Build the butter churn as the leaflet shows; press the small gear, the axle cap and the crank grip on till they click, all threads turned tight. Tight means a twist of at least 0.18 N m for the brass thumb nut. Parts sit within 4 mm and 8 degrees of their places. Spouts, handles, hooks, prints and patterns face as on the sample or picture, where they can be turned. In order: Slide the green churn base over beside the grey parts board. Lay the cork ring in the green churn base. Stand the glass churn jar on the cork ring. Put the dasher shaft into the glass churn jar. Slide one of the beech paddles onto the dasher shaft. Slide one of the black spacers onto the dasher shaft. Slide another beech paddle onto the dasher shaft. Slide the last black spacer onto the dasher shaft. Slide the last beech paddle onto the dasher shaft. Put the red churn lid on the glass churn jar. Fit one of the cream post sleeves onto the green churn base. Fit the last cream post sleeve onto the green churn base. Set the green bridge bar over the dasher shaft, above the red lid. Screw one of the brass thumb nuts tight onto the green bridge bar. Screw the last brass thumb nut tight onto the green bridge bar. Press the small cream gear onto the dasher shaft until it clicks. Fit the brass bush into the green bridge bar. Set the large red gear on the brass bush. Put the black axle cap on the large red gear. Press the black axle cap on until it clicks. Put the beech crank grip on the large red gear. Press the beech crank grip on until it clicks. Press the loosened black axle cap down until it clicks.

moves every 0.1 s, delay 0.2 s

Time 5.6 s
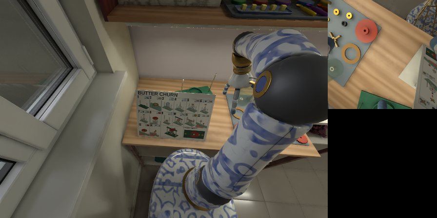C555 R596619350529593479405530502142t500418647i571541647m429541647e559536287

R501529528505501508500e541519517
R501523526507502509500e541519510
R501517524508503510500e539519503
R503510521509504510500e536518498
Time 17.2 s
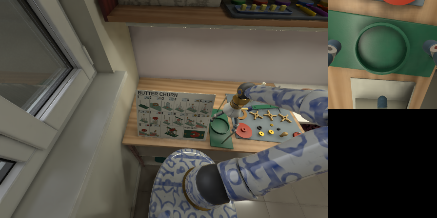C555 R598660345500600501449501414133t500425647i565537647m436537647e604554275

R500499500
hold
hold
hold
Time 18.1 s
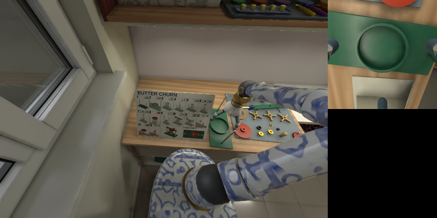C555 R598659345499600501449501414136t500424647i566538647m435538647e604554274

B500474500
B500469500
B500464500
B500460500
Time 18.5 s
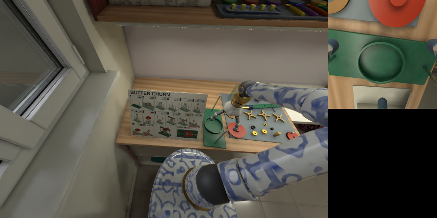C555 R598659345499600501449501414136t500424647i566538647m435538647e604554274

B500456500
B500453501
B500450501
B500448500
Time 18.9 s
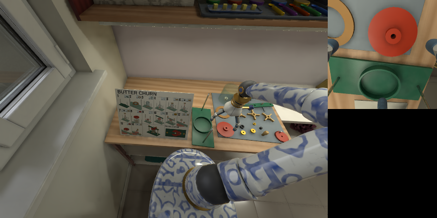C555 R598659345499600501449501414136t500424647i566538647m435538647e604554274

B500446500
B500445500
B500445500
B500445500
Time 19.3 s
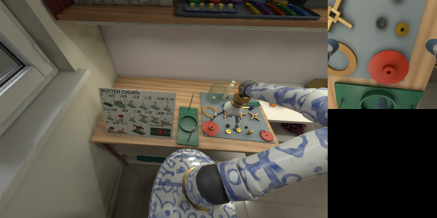C555 R598659345499600501449501414136t500424647i566538647m435538647e604554274

B500446500
B500447500
B500449500
B500451500
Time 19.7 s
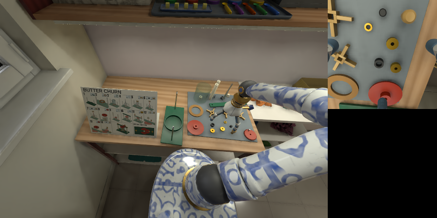C555 R598659345499600501449501414136t500424647i566538647m435538647e604554274

B500454500
B500458500
B500461501
B500465501
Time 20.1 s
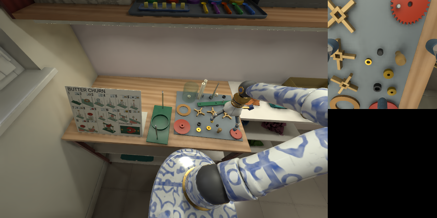C555 R598659345499600501449501414136t500424647i566538647m435538647e604554274

B500470500
B500475500
B500480500
B500486500
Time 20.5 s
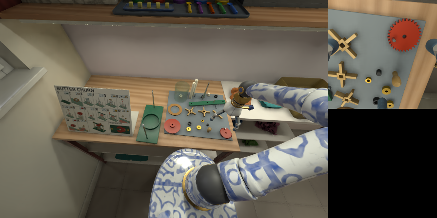C555 R598659345499600501449501414136t500424647i566538647m435538647e604554274

B500492500
B500497500
hold
hold
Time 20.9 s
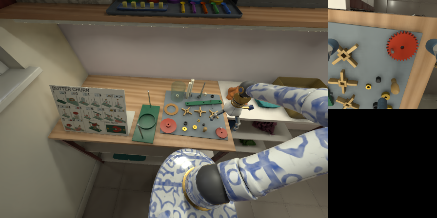C555 R598659345499600501449501414136t500424647i566538647m435538647e604554274

R488502505500501500500t500506500i496498500m503498500
R475504511500502500500
R463506518500504500500i496498500m503498500
R456507521500506500500t500502500i496498500m503498500
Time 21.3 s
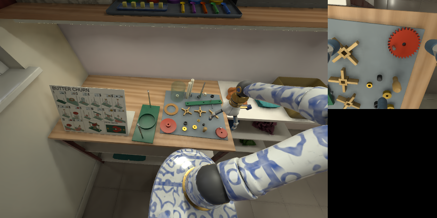C555 R592660347499600501448501415128t500428647i563536647m437536647e603554278

R452508522500507500500i497498500
R451508522500509500500t500502500m503498500
R451508522500510500500t500501500i496498500m503499500
R451508523501509500500t500511501i483490501m516491501
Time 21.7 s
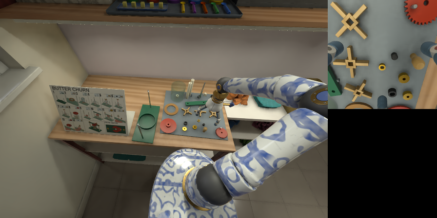C555 R572664357500600500439500421121t500431647i559534647m440534647e595555294

R451508523501509500500t500501500i498499500m501499500e479510534
R451507522500510501500i505503499m497502499
R451508522500510501500i509505499
R451508522501509500500m496502499
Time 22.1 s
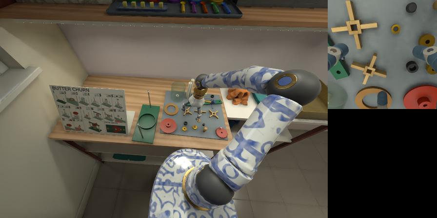C555 R549667367499600500428500431111t500434647i554531647m445532648e585559309

R451508522501508500500
R453507521501507500500
R461506518501504500500
R471505513501502500500
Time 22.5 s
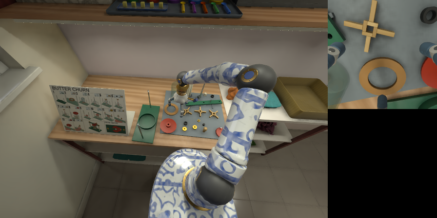C555 R528671377500600500419500441118t500433647i558534647m442533647e571565323

R485502507
hold
R501500500500500501500
hold
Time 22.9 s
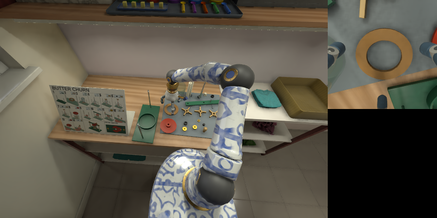C555 R520673380500600500418500442118t500433647i558534647m442533647e566568327

hold
R501509497
R501518496e503509505
R501519498
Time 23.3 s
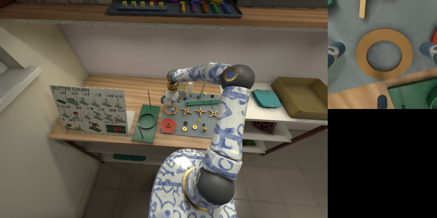C555 R520674380499600500418500443118t500433647i558534647m442533647e566569327

R501514500
R500507500
hold
hold
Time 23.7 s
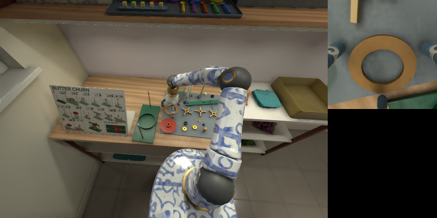C555 R520680379499600500418499442119t500433647i559534646m442533647e567572329

Rt500504499i497498500m502499500
Rt500509500i492496500m507496500
Rt500512500i489494500m510494500
Rt500502501i495497501m504498501
Rt500504500i492495501m507496501
Rt500507500i489494501m511494500
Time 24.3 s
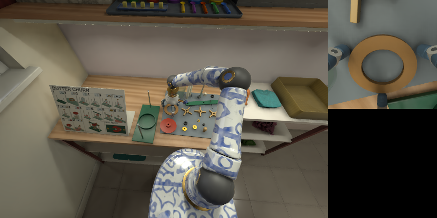C555 R520680379500600500418500442103t500441647i552530646m448530647e566572329

Rm511494500
R501498500t500508500i488493500m513493500
R501493500
R501486500i490494500
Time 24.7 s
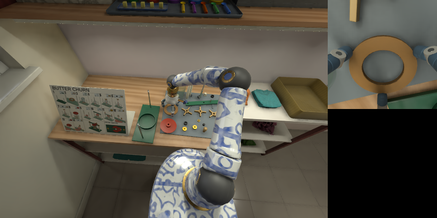C555 R520680379499600500418499442097t500444647i549528647m450529647e567572329

R500483500
R500489499m511494500
hold
hold
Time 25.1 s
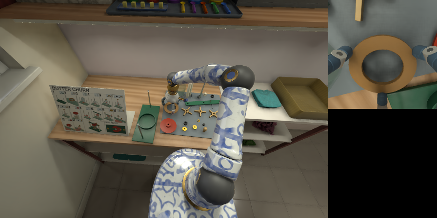C555 R520675379499600500418500443097t500444647i549528647m450529647e567569327

hold
R489497494500499500500
R477494486500496500500
R466491479500491499500
R458490475499487499500m510493500
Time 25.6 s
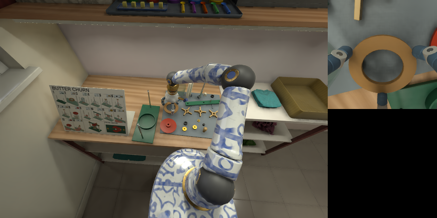C555 R515673376499600500420500440097t500444647i549528647m450529647e565567327

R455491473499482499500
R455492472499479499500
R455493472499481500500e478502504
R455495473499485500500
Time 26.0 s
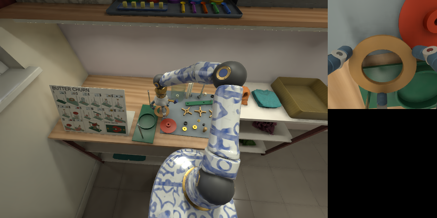C555 R496669365501600500438501422097t500444647i549528647m450528647e554565327

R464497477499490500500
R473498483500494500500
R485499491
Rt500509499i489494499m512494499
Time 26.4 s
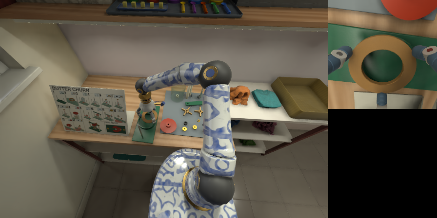C555 R481668355502600499452500413097t500444647i549528647m450528647e544566328

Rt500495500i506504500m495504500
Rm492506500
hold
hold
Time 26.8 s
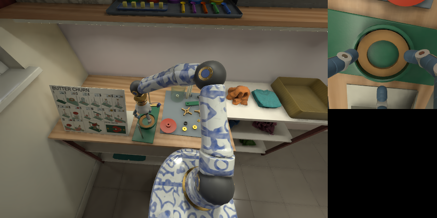C555 R478668354502600499452500412082t500449647i542524647m458524647e543566328

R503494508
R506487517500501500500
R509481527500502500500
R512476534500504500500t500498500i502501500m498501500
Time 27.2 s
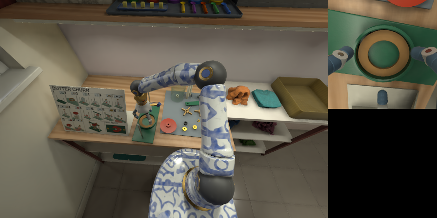C555 R480665358502600499452500412093t500445647i547527647m453528647e545566328

R515475538500506500500
R516477539500508500500t500497500i503501500m498501500
R518480541501511500500t500497500i503501500m498501500
R521483541501513501500i503501500m497501500
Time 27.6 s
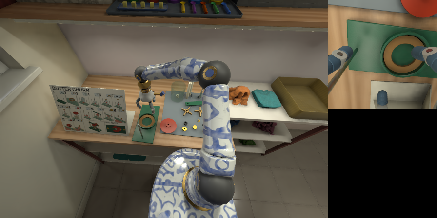C555 R485656372502600499446500416096t500443647i548528647m451528647e547567329

R527486537501515501500t500495500i505503500m495503500
R533489534501517500500t500498500i502502500m498501500e510508505
R538490530501517500500t500495500i505503500m495503500
R540491527501516500500t500498499i502501499m498501499
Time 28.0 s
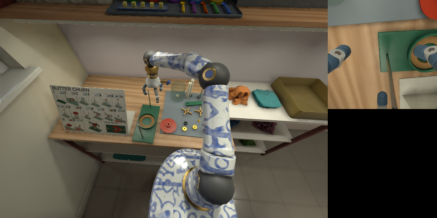C555 R498648391500600499427500432106t500439647i553530647m447530647e550570331

R541492525501514500500t500493499i506503499m494504499
R542495523500513500500t500494500i505503500
R544500520500511500500
R543504517501508500500i502501500m498501500
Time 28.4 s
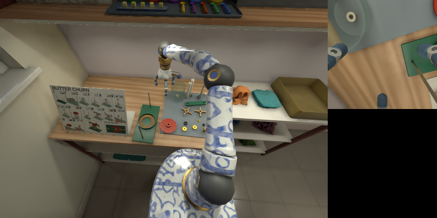C555 R514645401500600500415499448116t500433646i557533647m443533647e556573332

R536505512501504500500
R526505508
R513503504500501499500
hold
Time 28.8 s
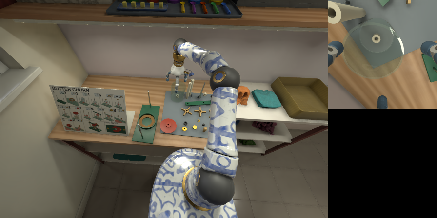C555 R533647408499600500410499457122t500430647i560534647m440535646e561575332

hold
hold
hold
R500507500501500500500
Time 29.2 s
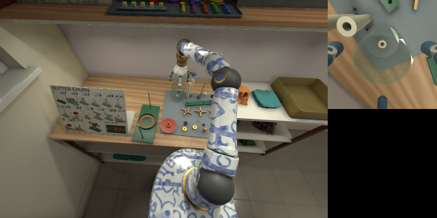C555 R534647408500600500409500458123t500430647i560534647m440535646e561576332

R499514501
R500517501
R500518500
R500514499
